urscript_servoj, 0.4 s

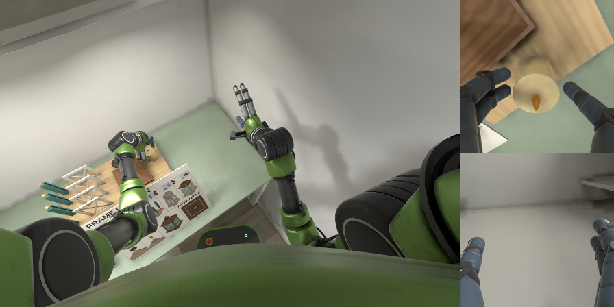R joints -15 -14 140 0 -80 0, 529 -101 445, 96 25 -8, 7 2 100, 126, tips 0 -75 146, 12 74 147, -12 74 147. L joints 18 13 72 28 -54 133, 585 341 85, 0 0 -100, 95 -31 0, 64, tips 0 41 145, 12 -40 147, -12 -40 147. Torso joints 793. Base. Head -8 64. Camera 95 -8 977, 43 -6 -90, -14 -99 0
servoj([-0.2650, -0.2435, 2.4455, -0.0051, -1.4028, 0.0060]) # right
rq_move(0) # right
set_thumb([0.000, -0.075, 0.146]) # right
set_index([0.012, 0.074, 0.147]) # right
set_middle([-0.012, 0.074, 0.147]) # right
servoj([0.3154, 0.2302, 1.2513, 0.4881, -0.9491, 2.3299]) # left
rq_move(126) # left
set_thumb([0.000, 0.041, 0.145]) # left
set_index([0.012, -0.040, 0.147]) # left
set_middle([-0.012, -0.040, 0.147]) # left
set_torso([0.793])
set_base([0.000, 0.000, 0.0000])
set_head([-0.1381, 1.1177])

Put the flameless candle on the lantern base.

servoj([0.3148, 0.2278, 1.2514, 0.4886, -0.9423, 2.3320]) # left
rq_move(145) # left
set_thumb([0.000, 0.036, 0.145]) # left
set_index([0.012, -0.035, 0.147]) # left
set_middle([-0.012, -0.035, 0.147]) # left
set_base([0.000, 0.000, -0.0001])
set_head([-0.1387, 1.1149])
